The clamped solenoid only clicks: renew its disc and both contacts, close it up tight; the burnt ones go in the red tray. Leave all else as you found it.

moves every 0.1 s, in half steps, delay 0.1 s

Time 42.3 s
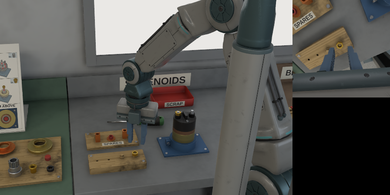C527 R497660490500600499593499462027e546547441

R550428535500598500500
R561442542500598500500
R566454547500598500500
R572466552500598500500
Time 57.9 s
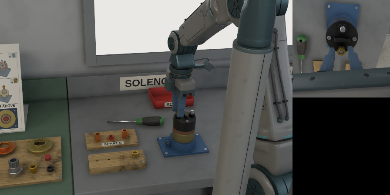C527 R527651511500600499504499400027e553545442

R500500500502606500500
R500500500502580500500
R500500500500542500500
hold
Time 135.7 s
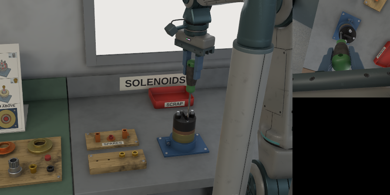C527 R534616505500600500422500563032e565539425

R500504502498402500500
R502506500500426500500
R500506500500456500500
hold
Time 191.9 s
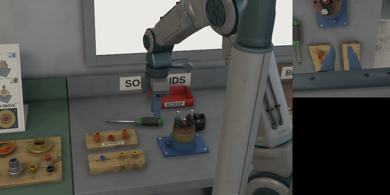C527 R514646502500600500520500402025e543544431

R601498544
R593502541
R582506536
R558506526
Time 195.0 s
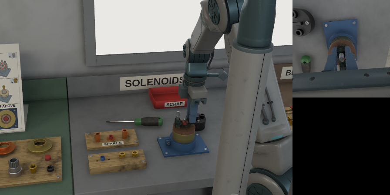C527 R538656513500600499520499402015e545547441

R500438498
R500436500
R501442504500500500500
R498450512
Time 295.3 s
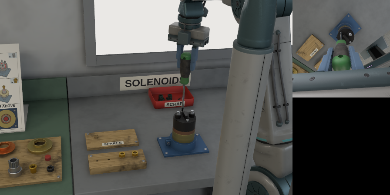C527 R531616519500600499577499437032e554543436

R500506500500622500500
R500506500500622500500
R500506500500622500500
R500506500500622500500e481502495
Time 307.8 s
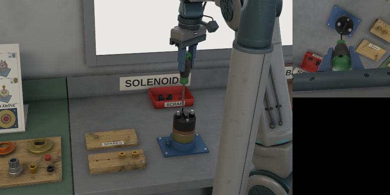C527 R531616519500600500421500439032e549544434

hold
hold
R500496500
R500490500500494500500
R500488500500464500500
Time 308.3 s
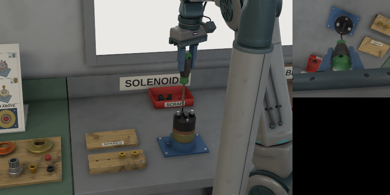C527 R531616519500600500421500438032e549544434

R502494500500430498500
R502498500500402498500
R500500500500388500500
R500498500500382500500
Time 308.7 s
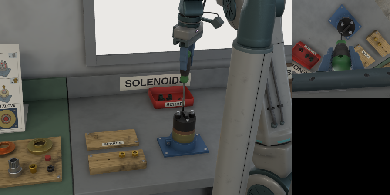C527 R531615519500600500470500405032e551543434

R500500502498380500500
R500500502498380500500
R500500500500380500500
R502498500500380502500
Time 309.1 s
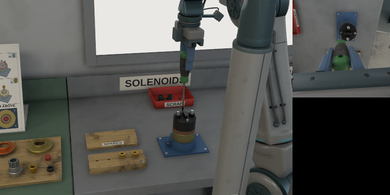C527 R531615519500600499550499413032e553543435

R500498500500380500500
R500500500500380500500
R498500500500380500500
R500498500500380500500
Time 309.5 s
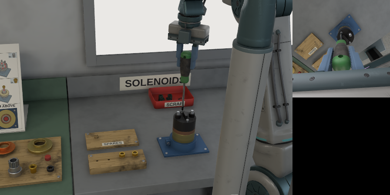C527 R531615519500600500598500478032e555543436

R500500500500380500500
R500500500500380500500
R500500500500380500500
R500500500500380500500
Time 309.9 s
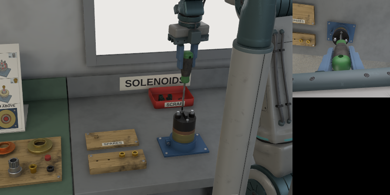C527 R531615519500600500582500557032e557543436

R500500500500380500500
R500498500500380500500
R500498500500380500500
R500500500500380500500e502500500
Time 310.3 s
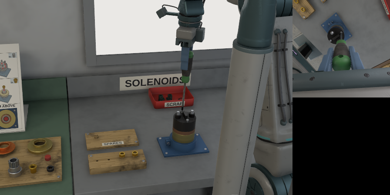C527 R531615519500600499513501599032e558543437

R500500498500380500500
R500500498500390500500
R502500500500404500500
R502504500500440500500
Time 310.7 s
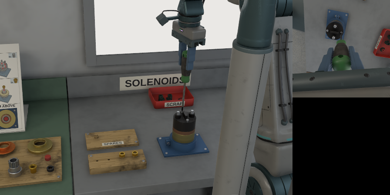C527 R531615519500600499441501581032e559543437

R500506500
R498510500
R500510500500504500500
R500508500500530500500
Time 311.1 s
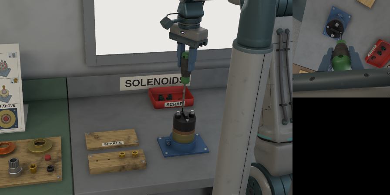C527 R531616519500600500434501576032e559543437

R500504500500562500500
R500504500500592500500
R500504500500610500500
R500506500500620502500
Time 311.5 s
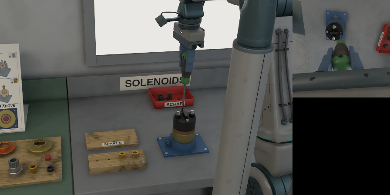C527 R531616519501600500482500598032e558543437

R500506500500622500500
R500504502500622500500
R500504502500622500500
R500504502500622502500
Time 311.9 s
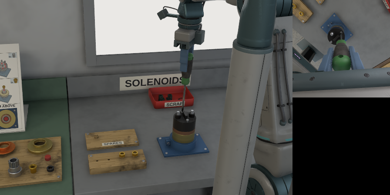C527 R531616519501600499560500580032e557543437

R500506500500622500500
R500504500500622500500
R500504502500622500500e485502494
R500504502500622500500
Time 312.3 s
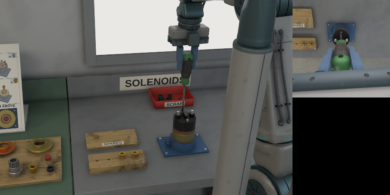C527 R531616519500600499600500499032e555543436

R500504500500622500500
R500504500502622500500
R502504500502624500500
R500504500500624500500
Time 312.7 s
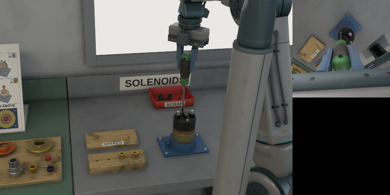C527 R531616519500600499574500433032e553543435

R500504502500620500500
R500504500500606500500
R500504500500588500500
R500504500500554500500
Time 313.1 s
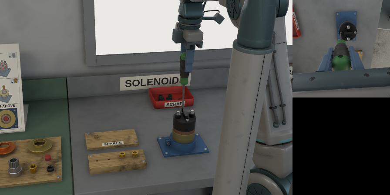C527 R531616519500600499512499401032e552543435

R502504500500524500500
hold
hold
hold
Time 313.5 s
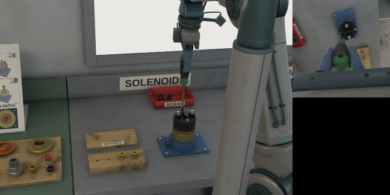C527 R531616519500600500503500400032e552543435

R500492500
R500478500
R500464500500498500500
R502450498500486500500
R503462495500454500500
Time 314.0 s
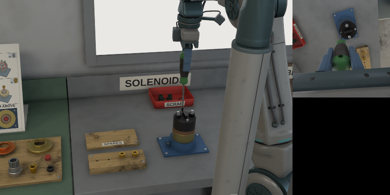C527 R531612519500600500504500400032e552543434

R500482498500422500500
R501490492500404500500
R504490487500400500500
R504494487500400500500
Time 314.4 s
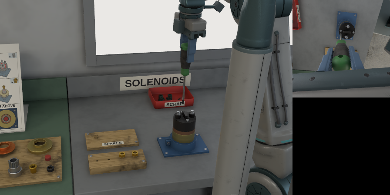C527 R531608517500600499554499416032e555542433

R502494488500400500500
R502496488500398500500
R502496486500398500500
R504498485500398500500
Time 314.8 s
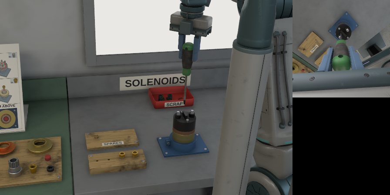C527 R532607515500600500595500470032e557541431

R504498485500400500500
R504498485500400500500
R502500488500400500500
R504500485500398500500
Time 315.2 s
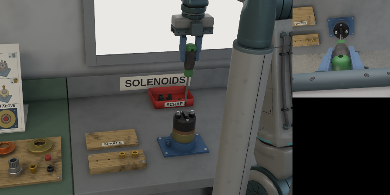C527 R532607512500600500592500538032e560541429

R504500485500398500500
R504500485500400500500
R502500486500400500500
R502500486500400500500
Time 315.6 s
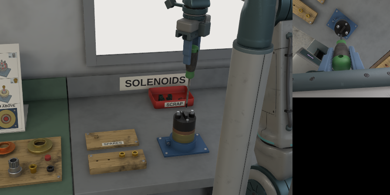C527 R533607509500600499538500592032e561540426

R502502486500398500500
R504504485500398500500
R504502487500402500500
R503500490500420500500
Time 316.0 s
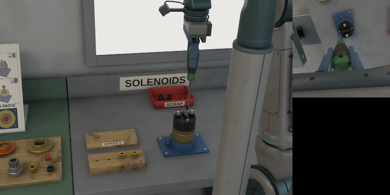C527 R533608506500600499478501598032e563539424

R501502492500442500500
R501502496500464500500
R502500498500480500500
R502498500500492500500
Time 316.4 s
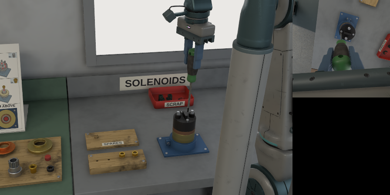C527 R534608505500600499443501582032e563539423

R500500500
hold
hold
R500510500500492500500
R500522500500486500500
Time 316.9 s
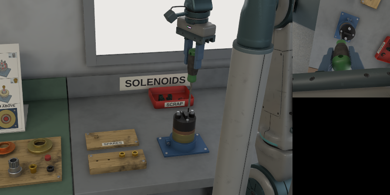C527 R534608505500600499442501582032e563539423

R500532502500484500500
R500534502500486500500
R502528502
R502520500500496500500
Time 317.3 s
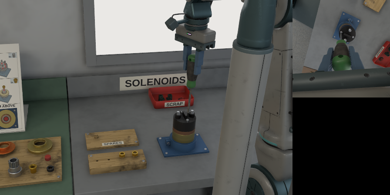C527 R534615505500600499434501575032e563539425

hold
hold
hold
R500506500500534500500
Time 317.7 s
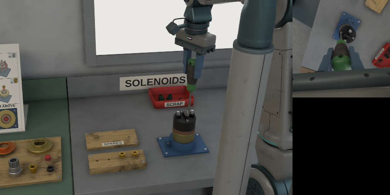C527 R534616505500600499433500575032e563539424

R500506500500572500500
R500506500500602500500
R500506500500614500500
R500506500500620500500
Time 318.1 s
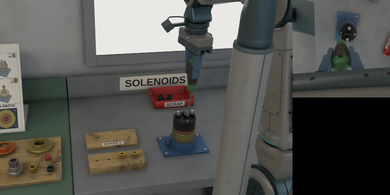C527 R534616505500600500477500597032e563539424

R500506500500620500500
R500506502500622500500
R500506502500622500500
R500506502500622500500
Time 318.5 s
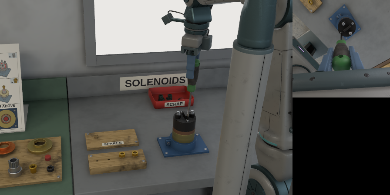C527 R534616505500600500556500583032e563539424

R500506500500622500500
R500506500500622500500
R500506500500622500500
R500506500500622500500
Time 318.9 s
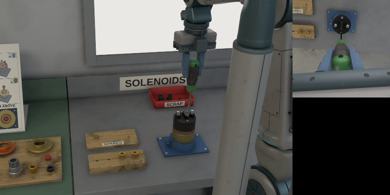C527 R534616505500600500599500515032e563539424

R500506500500622500500e490500497
R500506500500622500500
R498506500500622500500
R500506502500622500500
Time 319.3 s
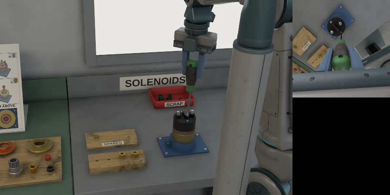C527 R534616505500600500578500437032e561539423

R500506502500622500500
R500506502500622500500
R500506500500622500500
R500506500500622500500
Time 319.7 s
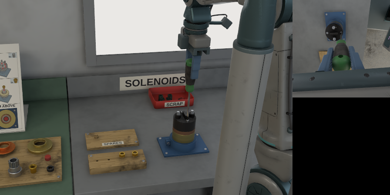C527 R534616505500600500496500400032e561539424

R500506500500620500500
R498506502500610500500
R500506502500594500500
R500506502500560500500
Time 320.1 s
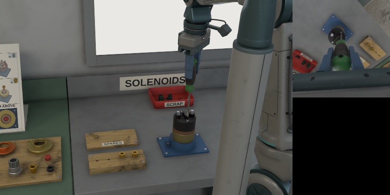C527 R534616505500600500434500425032e561539424

hold
hold
hold
R500496500
R500490500500496500500
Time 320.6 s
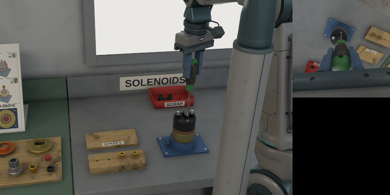C527 R534616505500600500422500438032e561539423

R500488500500464500500
R500494500500428500500
R500498500500400500500
R500500500500388500500
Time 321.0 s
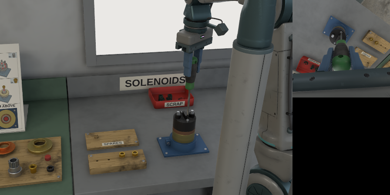C527 R534614505500600500453500411032e561539423

R502498498500382500500
R502498500500382500500
R500500500500380500500
R500500500500380500500
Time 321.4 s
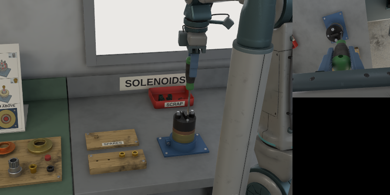C527 R534614505500600500523500403032e562539423

R500500500500380500500
R502498500500380500500
R502500500500380500500
R500500500500380500500
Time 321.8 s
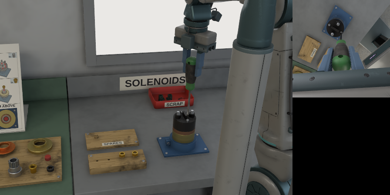C527 R534614505500600500587500451032e562539423

R500500500500380500500
R500500500500380500500
R502500500500380500500
R500500500500380500500
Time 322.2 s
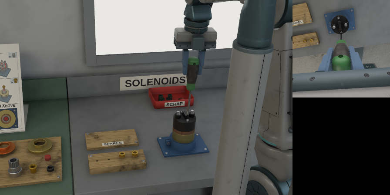C527 R534614505500600499595500531032e562539424

R500498500500380500500
R500500502500378500500
R500500502500378500500
R500500500502380500500
